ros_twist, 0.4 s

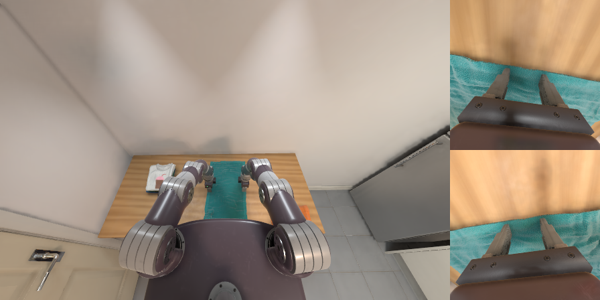R 489 -137 817, 0 0 -100, -100 3 1, 61. L 485 108 817, -1 0 -100, 100 -4 -1, 61. Base. Head 0 52. Camera 20 0 1847, 61 0 -79, 0 -100 0

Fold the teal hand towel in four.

right_twist: {linear: {x: 0.001, y: 0.000, z: -0.007}, angular: {x: 0.00, y: 0.00, z: 0.00}}
right_gripper: {position: 0.061}
left_twist: {linear: {x: 0.000, y: 0.000, z: -0.007}, angular: {x: 0.00, y: 0.00, z: 0.00}}
left_gripper: {position: 0.058}
cmd_vel: {linear: {x: 0.000, y: 0.000}, angular: {z: 0.000}}
head: {pan: 0.00, tilt: 0.00}
